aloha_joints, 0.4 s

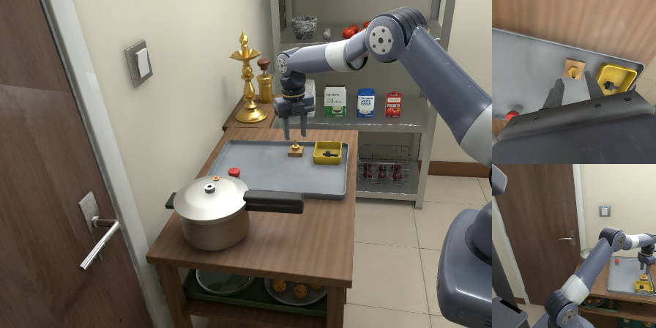R joints 22 61 44 0 76 -158, 636 -234 925, 0 0 -100, -70 -71 0, 43. Torso joints 505. Base. Camera 167 746 1486, 48 -71 -52, -86 -51 -10
[0.387, 1.065, 0.761, 0.000, 1.319, -2.752, 0.39, 0.505, 0.000, 0.000, 0.000]

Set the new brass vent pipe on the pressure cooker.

[0.385, 1.100, 0.771, 0.000, 1.275, -2.766, 0.34, 0.505, 0.000, 0.000, 0.000]
